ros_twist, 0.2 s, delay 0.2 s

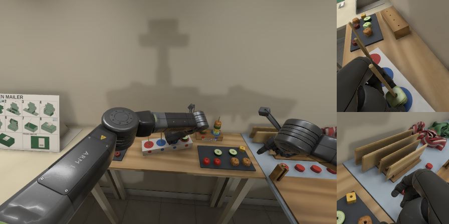R 498 -319 140, 30 17 -94, 50 -87 0, 31, tips 15 15 125, 15 79 125, 6 43 74, -10 40 66, -21 40 59. L 588 72 55, 34 4 -94, 11 -99 0, 18, tips 15 -22 124, 15 -66 126, 6 -44 67, -10 -41 60, -21 -41 54. Base. Camera 90 12 545, 83 14 -54, 16 -99 0

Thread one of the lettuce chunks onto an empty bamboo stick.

right_twist: {linear: {x: 0.000, y: 0.000, z: 0.000}, angular: {x: 0.00, y: 0.00, z: 0.00}}
right_gripper: {position: 0.031}
right_thumb: {thumb_x: 0.000, thumb_y: 0.000, thumb_z: 0.000}
right_index: {index_x: 0.000, index_y: 0.000, index_z: 0.000}
right_middle: {middle_x: 0.000, middle_y: 0.000, middle_z: 0.000}
right_ring: {ring_x: 0.000, ring_y: 0.000, ring_z: 0.000}
right_little: {little_x: 0.000, little_y: 0.000, little_z: 0.000}
left_twist: {linear: {x: 0.000, y: 0.000, z: 0.000}, angular: {x: 0.00, y: 0.00, z: 0.00}}
left_gripper: {position: 0.002}
left_thumb: {thumb_x: 0.000, thumb_y: 0.000, thumb_z: 0.000}
left_index: {index_x: 0.000, index_y: 0.000, index_z: 0.000}
left_middle: {middle_x: 0.000, middle_y: 0.000, middle_z: 0.000}
left_ring: {ring_x: 0.000, ring_y: 0.000, ring_z: 0.000}
left_little: {little_x: 0.000, little_y: 0.000, little_z: 0.000}
cmd_vel: {linear: {x: 0.000, y: 0.000}, angular: {z: 0.00}}
